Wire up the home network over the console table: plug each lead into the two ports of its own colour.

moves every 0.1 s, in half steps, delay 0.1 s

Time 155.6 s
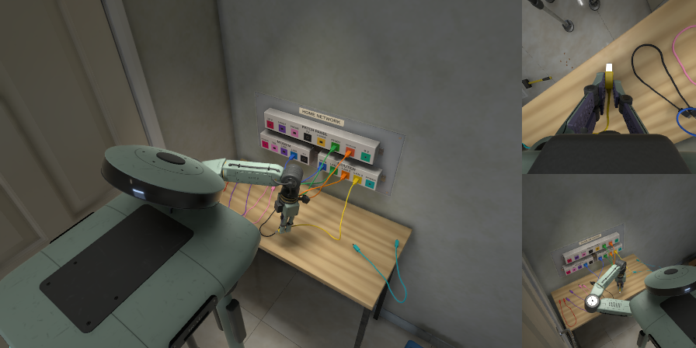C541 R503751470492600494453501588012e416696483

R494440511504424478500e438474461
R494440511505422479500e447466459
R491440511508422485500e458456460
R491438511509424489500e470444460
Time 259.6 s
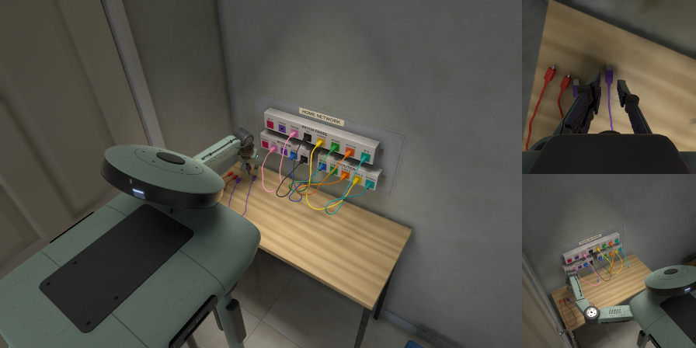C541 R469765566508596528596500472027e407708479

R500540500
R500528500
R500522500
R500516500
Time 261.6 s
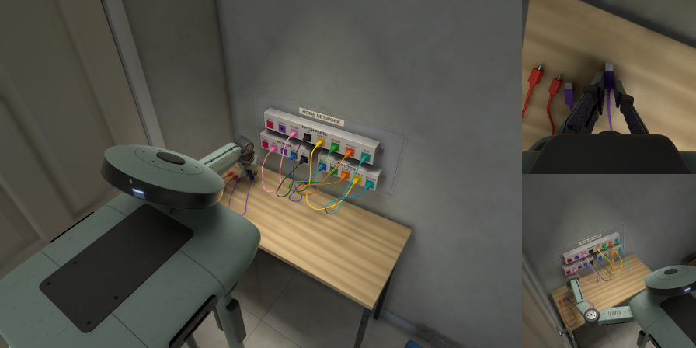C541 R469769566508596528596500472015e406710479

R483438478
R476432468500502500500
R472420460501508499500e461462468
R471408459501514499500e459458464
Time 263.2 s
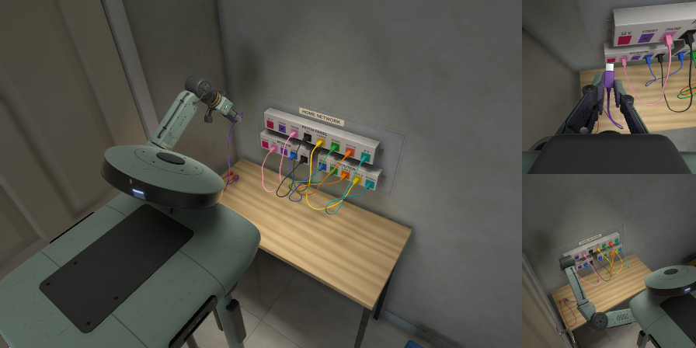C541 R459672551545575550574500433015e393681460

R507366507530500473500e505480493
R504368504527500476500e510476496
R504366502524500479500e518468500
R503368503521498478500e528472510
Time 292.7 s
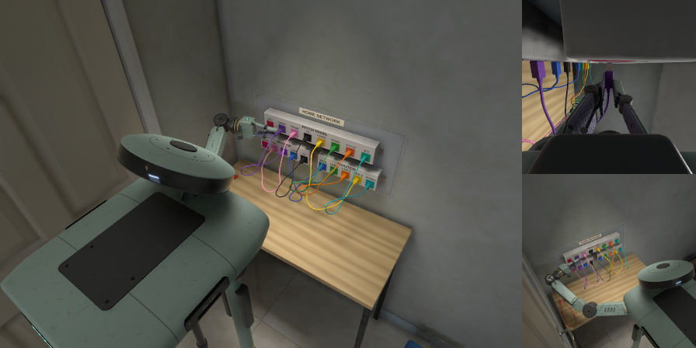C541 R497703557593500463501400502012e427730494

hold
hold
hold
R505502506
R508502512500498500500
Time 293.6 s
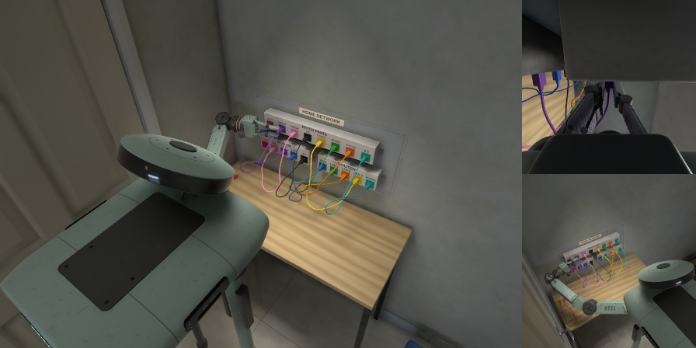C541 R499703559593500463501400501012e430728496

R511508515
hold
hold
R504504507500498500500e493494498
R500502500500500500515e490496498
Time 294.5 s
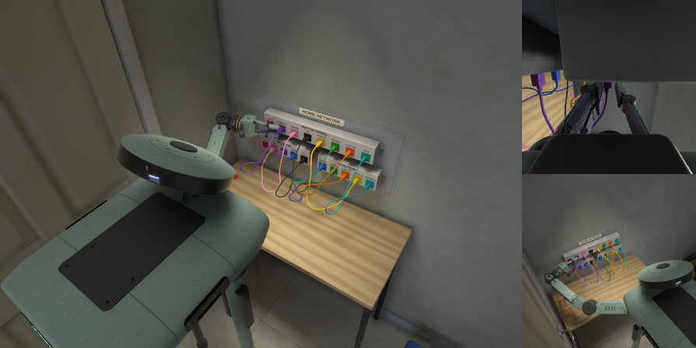C541 R499703559593500463501400501027e429727496

hold
hold
R496500498501496501500
R490500498500492503500
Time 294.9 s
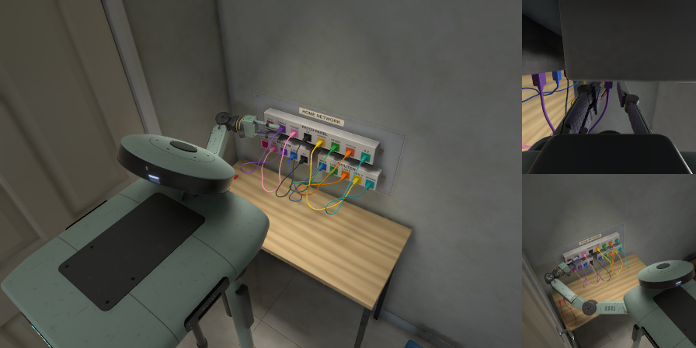C541 R499703559593500463501400501027e428728495

R483500496501484504500
R476500494501478507500
R469500495501470507500
R465500494501466504500
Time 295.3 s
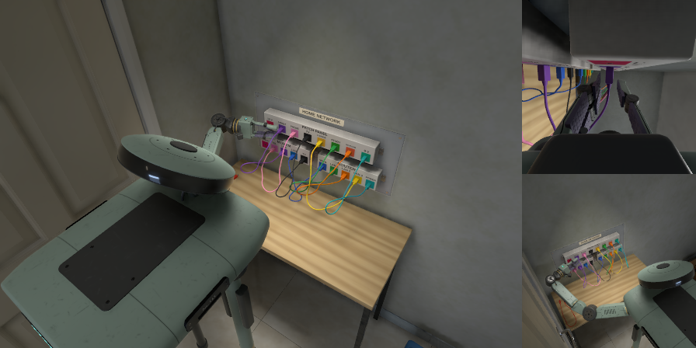C541 R495703558597505476505400501027e417734489

R462500494501464499500
R464500492502466496500e441542443
R465498491506470500500
R464496490510474508500
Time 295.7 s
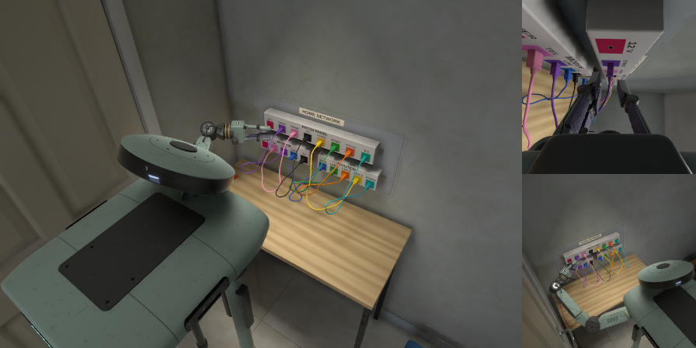C541 R487703557600505502505400501027e403742477

R467492490514484522500
R468490488521492535500
R471488486526500547500
R473488484528506555500e473402503
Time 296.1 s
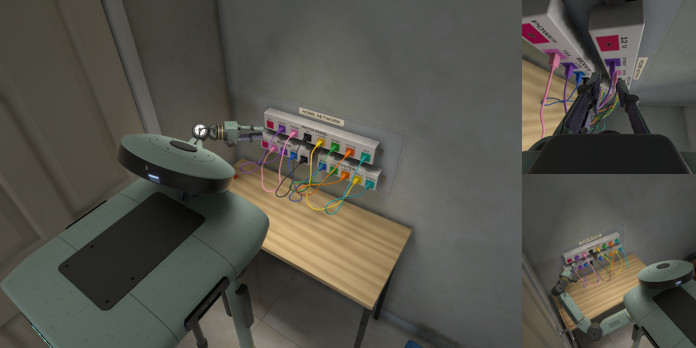C541 R480701554596522515524404489027e396734473

R471486486529510560500e477390502
R468490486527514560500
R465500494525516561500
R459512505524518559500
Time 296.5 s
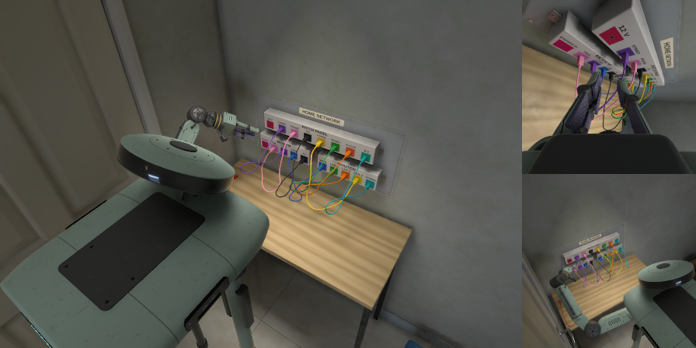C541 R473699551580558516560427467027e393712474

R448530517521522559500e515426511
R442546528517524560500e518436508
R436558536514526560500e526450517
R434564540512528559500e526464517
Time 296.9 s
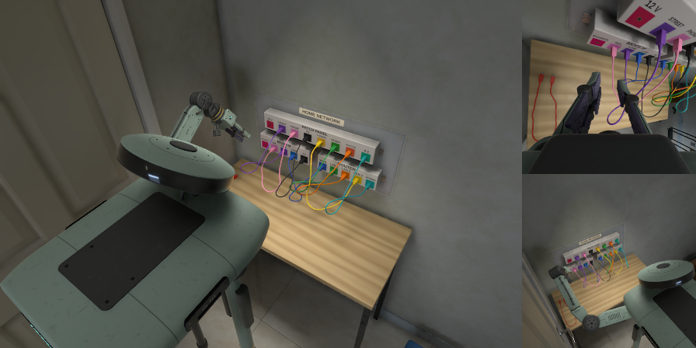C541 R461707556549585516577465447027e397699476

R440570541509524551500e523480517
R449576535506520543500e515492511
R461586532503514530500
R473590527502508517500
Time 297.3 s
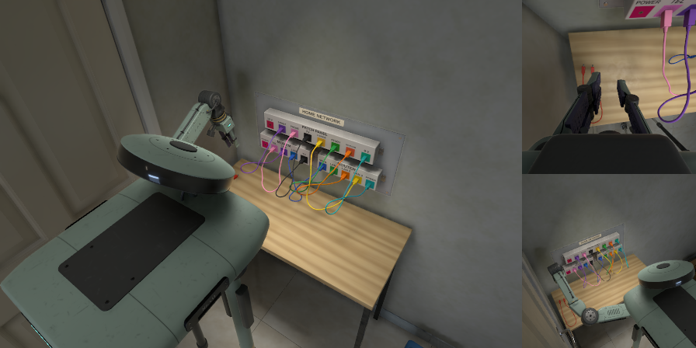C541 R449722564520597515573496432027e401697479

R482600525502504509500
R489598521e492544500
R491592516500500500500
R494576514
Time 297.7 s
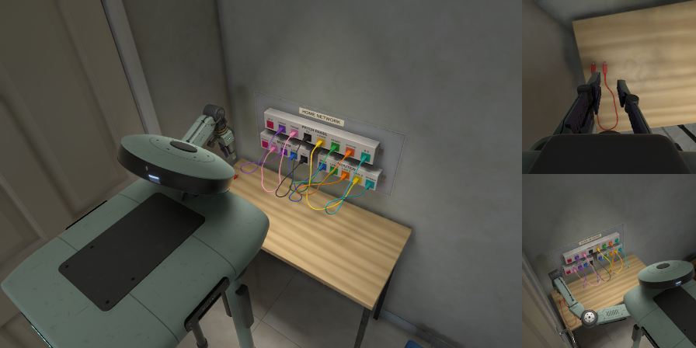C541 R445741568514598515572500430027e400705480

R495556510
R497534505
R497514503
hold
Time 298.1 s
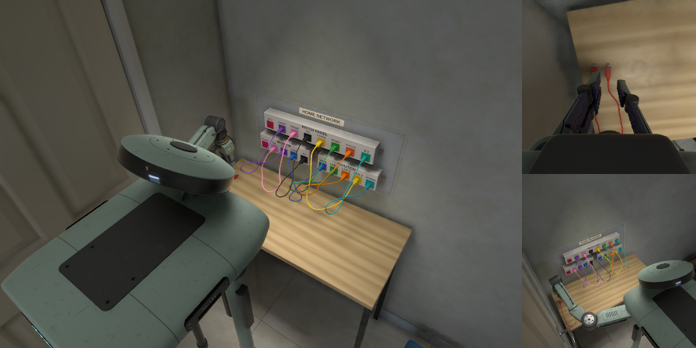C541 R444754571515598515571500430027e400712480

hold
hold
R500512500
R500528500501500499497
R500546500
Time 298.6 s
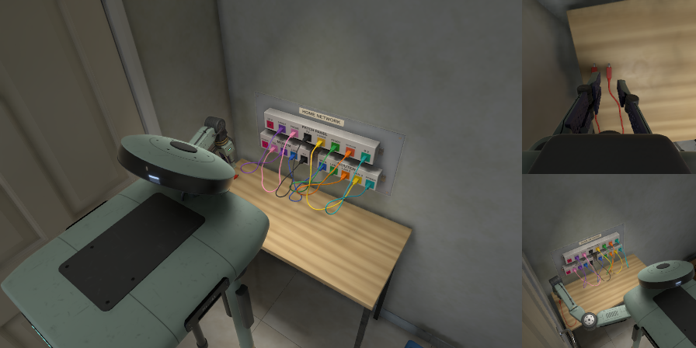C541 R444754571515598515571500430027e400712480

R499556499501500499497e491528490
R499556499e493524493
R499550499501498499500e495522494
R501538499
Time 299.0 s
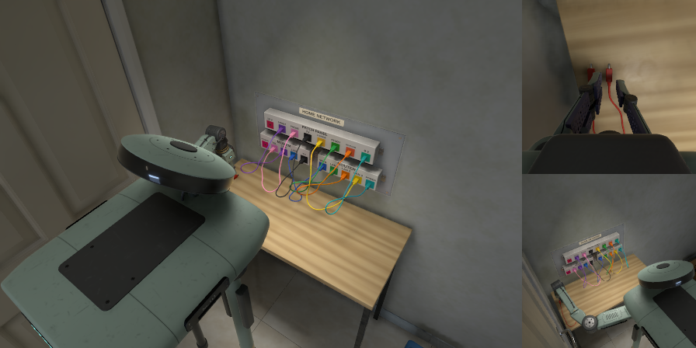C541 R444766571516598516572500430024e398718479

R500530500
R500522500
R500516500
hold
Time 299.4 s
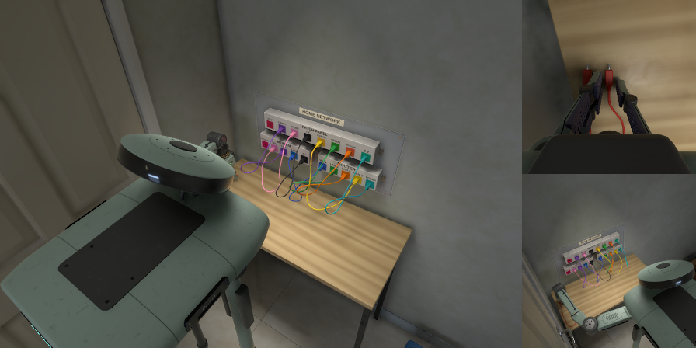C541 R444773570516597516572500431024e398722478

hold
R500500500500500500477
hold
hold
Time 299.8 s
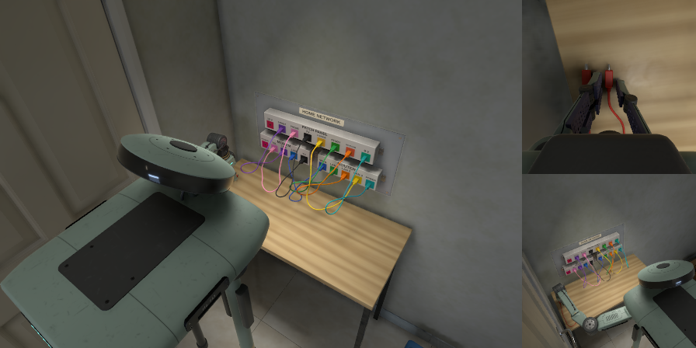C541 R444774570516597516572500431020e398722478

hold
hold
hold
hold
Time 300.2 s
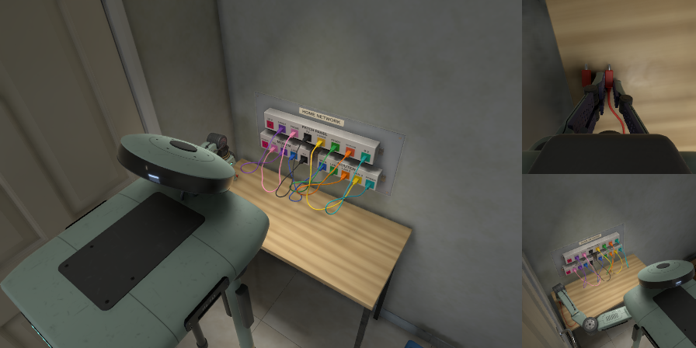C541 R444774570516597516572500431012e398722478

hold
hold
hold
R500492500
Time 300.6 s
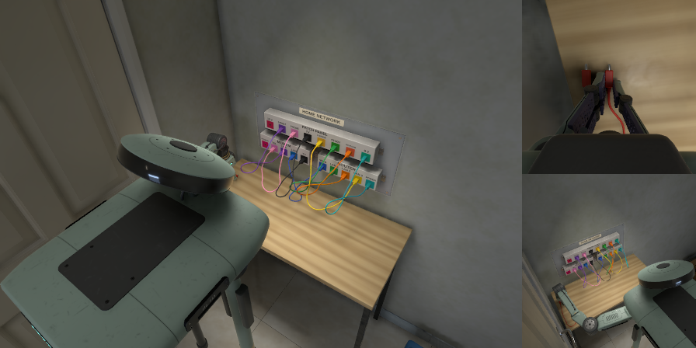C541 R444774570516597516572500431012e398722478

R500480500
R500462500
R500446500
R501426499501500499500e497462500
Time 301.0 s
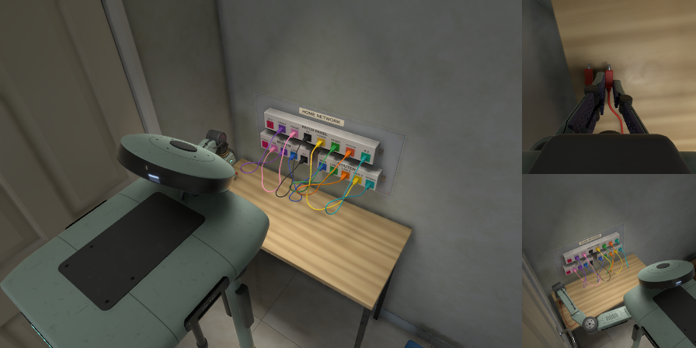C541 R444768570516597516572500431012e398721478

R503412495e497452500
R508394490503498497500e495450494
R512386486506496495500e493450493
R515380484507494493500e492448488
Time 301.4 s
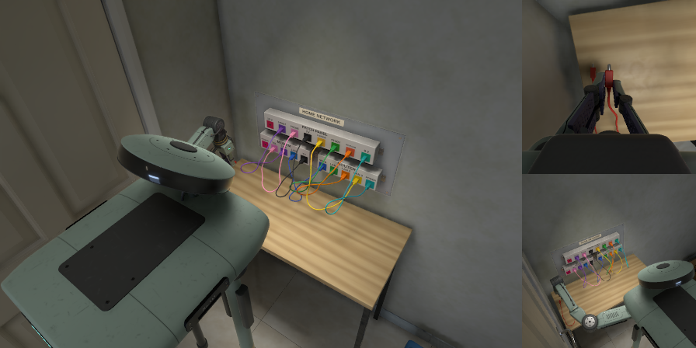C541 R445744569518596520573501432012e397708477

R518378481507494493500e496448490
R520376480509494492500e498446489
R521374478509494492500e501444489
R520374480509494489500e503452492
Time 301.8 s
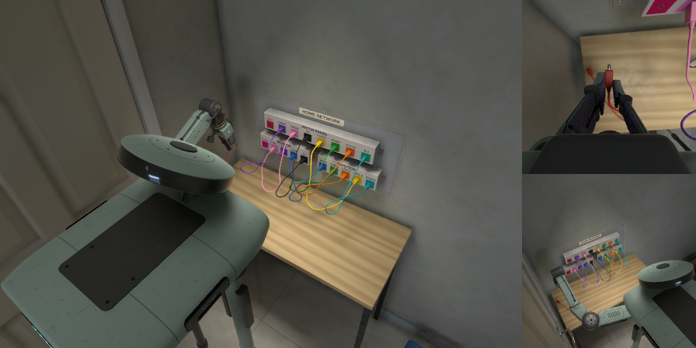C541 R449718564522594527576501436012e396697475

R517374480512496486500e501456489
R514376480518498484500e493464480
R511376477522500480500e483472469
R507374475528502475500e478484469
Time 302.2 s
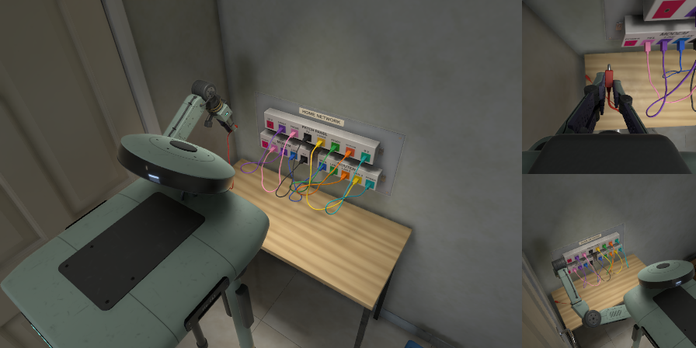C541 R453690559532586539578500437012e395688471

R504374475533504473500e476494470
R504376478531504475500e483496478
R504372483530502476500e491486481
R502374490527500476500e502478493
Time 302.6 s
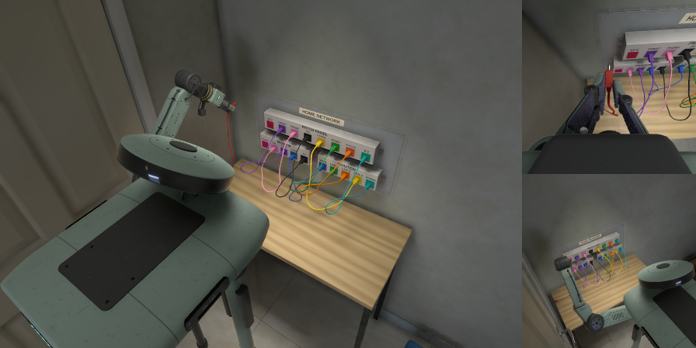C541 R453666555546570554576500435012e392687467

R502372496525500477500e509470495
R503374500522500480500e518466502
R501376501522500483500e524460506
R501386501521500484500e524462503
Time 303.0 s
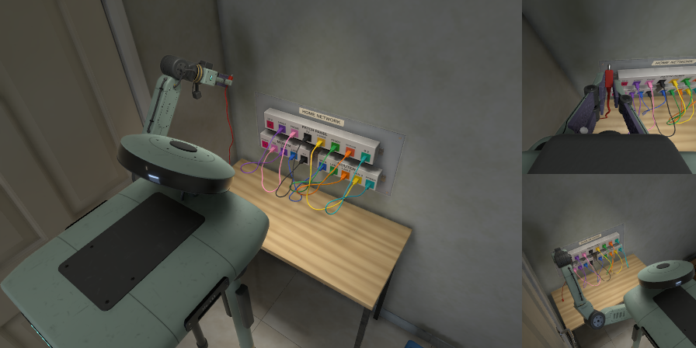C541 R454635554556550566576500435012e395678466

R501400501519500485500e522466504
R501428501512500489500e520476504
R500456503507500493500e515490508
R500482503504498496500e507502507
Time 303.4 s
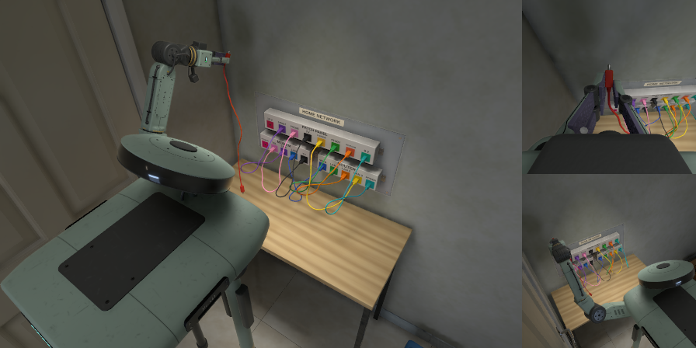C541 R454618554560539570576500435012e400672467

hold
hold
hold
hold
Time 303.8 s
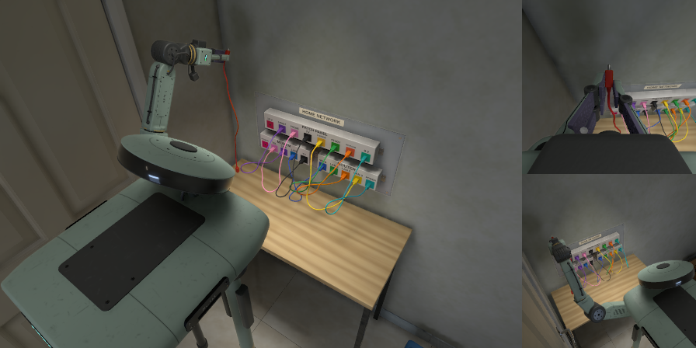C541 R454618554560537571576500436012e400672467

hold
hold
hold
hold
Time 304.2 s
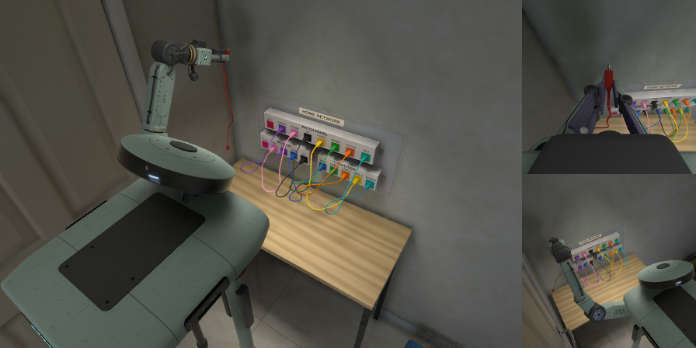C541 R454618554560538571576500436012e400672467

hold
hold
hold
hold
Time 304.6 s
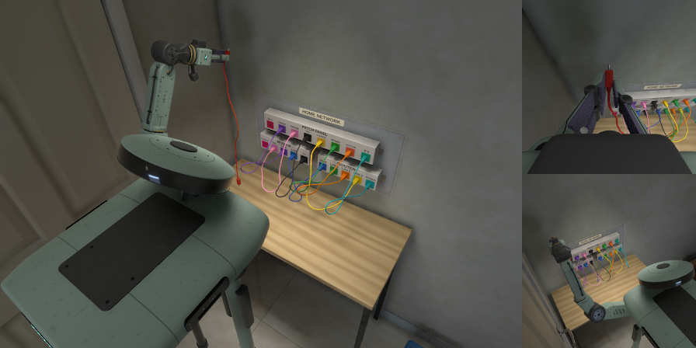C541 R454618554560538571576500436012e400672467

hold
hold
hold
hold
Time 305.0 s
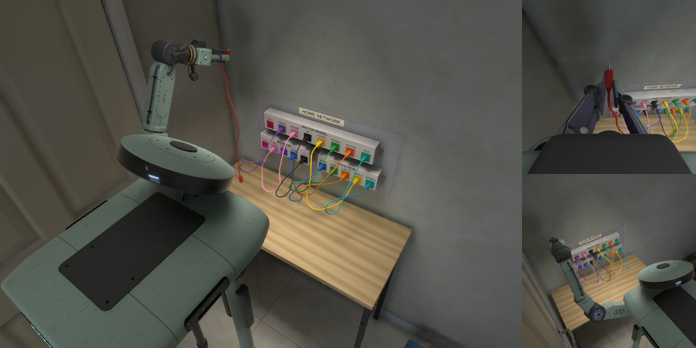C541 R454618554560538571576500436012e400672467

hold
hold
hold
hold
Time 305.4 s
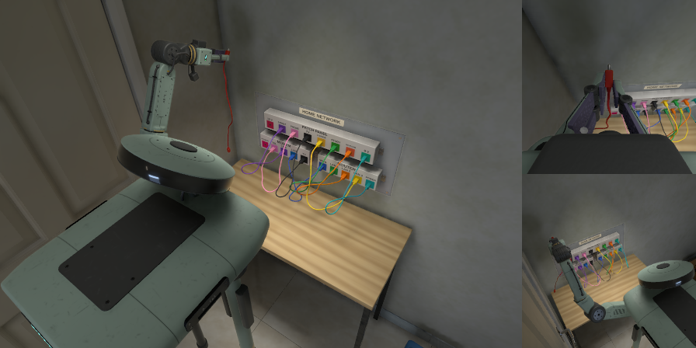C541 R454618554560538571576500436012e400672467

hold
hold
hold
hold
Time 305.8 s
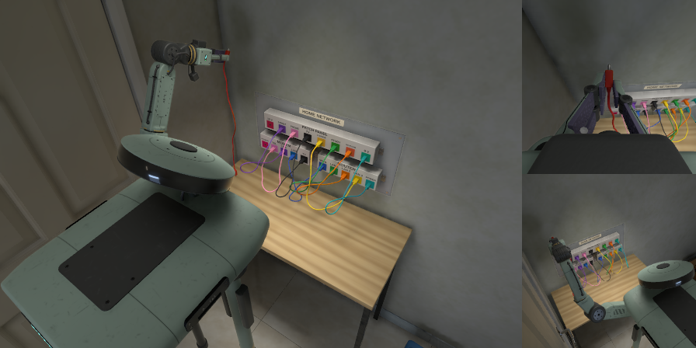C541 R454618554560538571576500436012e400672467

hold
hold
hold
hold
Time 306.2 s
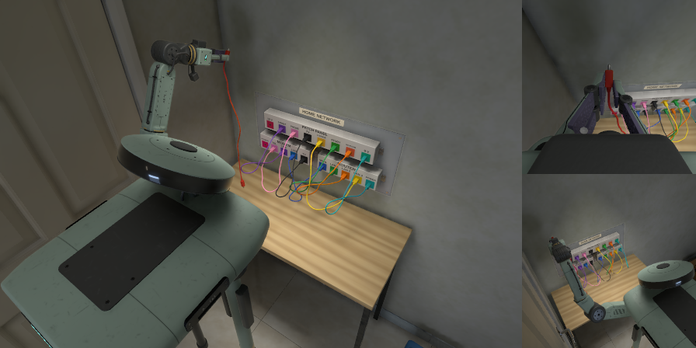C541 R454618554560538571576500436012e400672467

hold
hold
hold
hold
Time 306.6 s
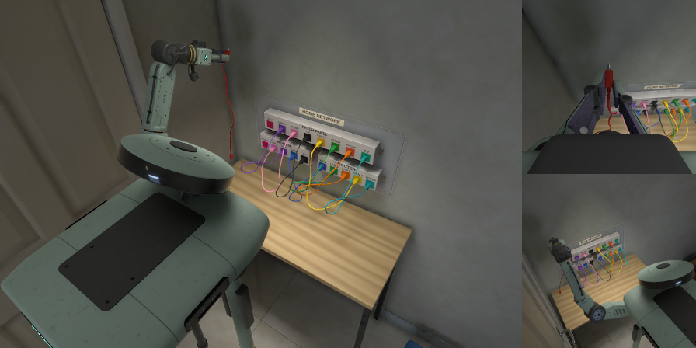C541 R454618554560538571576500436012e400672467

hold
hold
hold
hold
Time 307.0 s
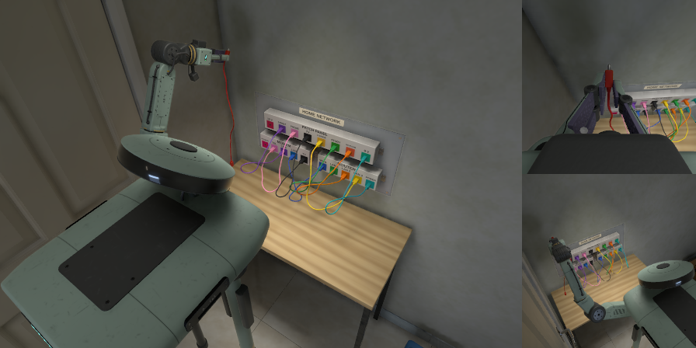C541 R454618554560538571576500436012e400672467

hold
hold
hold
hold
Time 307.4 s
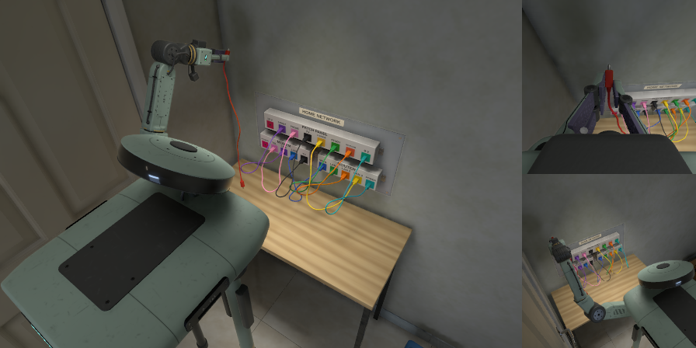C541 R454618554560538571576500436012e400672467

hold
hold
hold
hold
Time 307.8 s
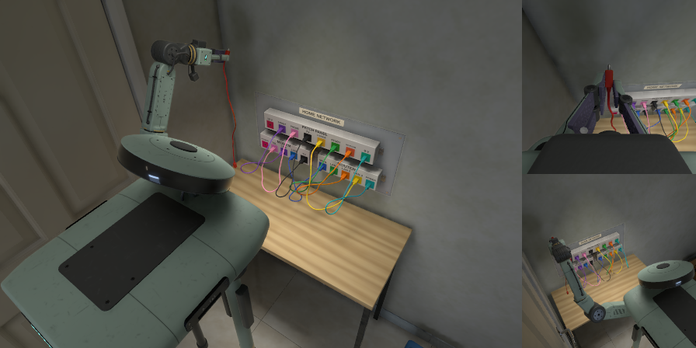C541 R454618554560538571576500436012e400672467

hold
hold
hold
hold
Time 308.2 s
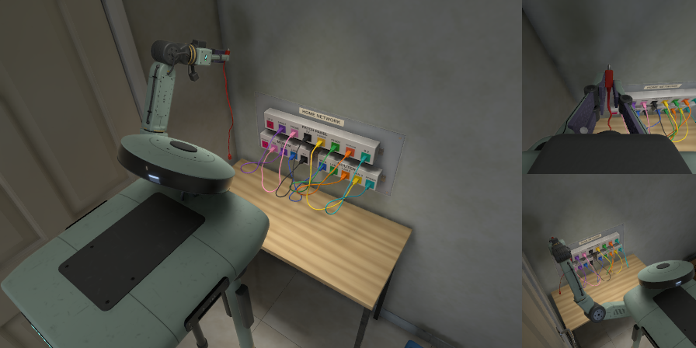C541 R454618554560538571576500436012e400672467

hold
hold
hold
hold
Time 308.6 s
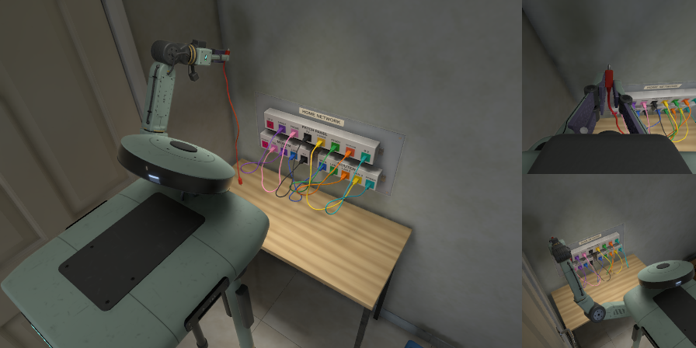C541 R454618554560538571576500436012e400672467

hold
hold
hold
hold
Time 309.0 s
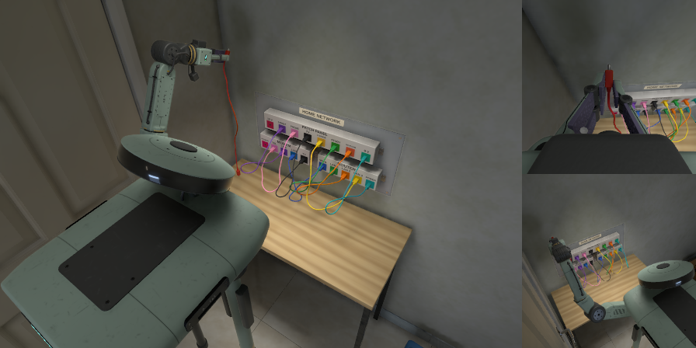C541 R454618554560538571576500436012e400672467

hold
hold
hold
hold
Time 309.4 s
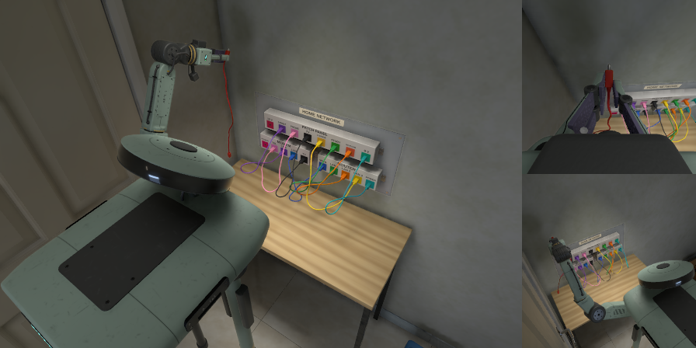C541 R454618554560538571576500436012e400672467

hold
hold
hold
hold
